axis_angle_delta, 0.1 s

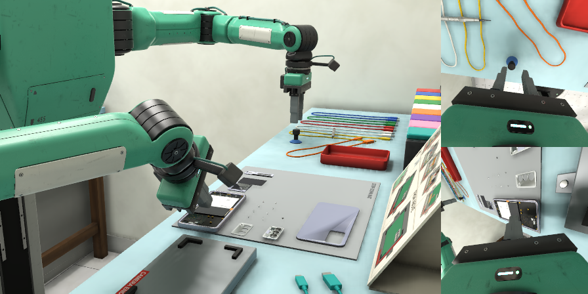R 484 -93 38, -1 71 -71, 1 -71 -71, 0. L 491 490 69, 0 0 -100, -1 -100 0, 34. Base. Camera 807 -787 337, -38 89 -26, 92 39 0

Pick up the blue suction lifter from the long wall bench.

right position: 0.0 0.0 0.0; rotation: 0.80 0.60 0.04 0.3
left position: 0.0 0.0 0.0
base: 0.0 0.0 0.0
